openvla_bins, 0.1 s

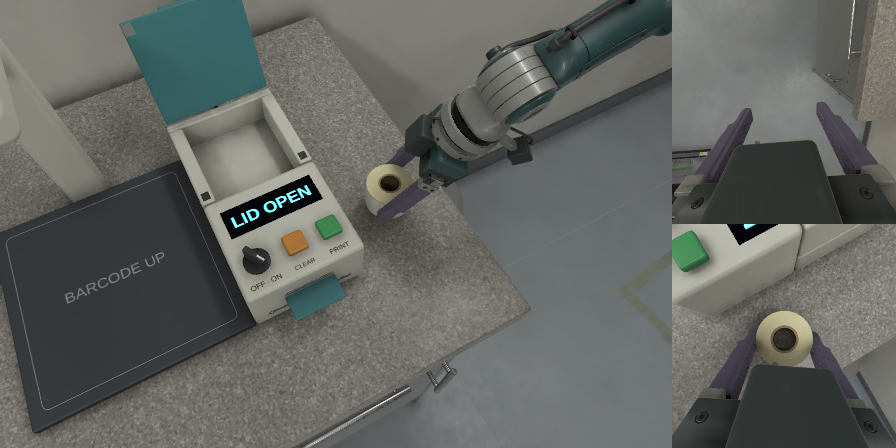R 70 -45 660, -44 38 82, 13 -87 47, 60. L 209 229 333, 2 48 88, -46 -77 43, 80. Camera 1514, -2 -48 -88

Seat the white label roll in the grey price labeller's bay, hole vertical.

122 119 114 128 129 130 171 128 128 128 128 128 128 255
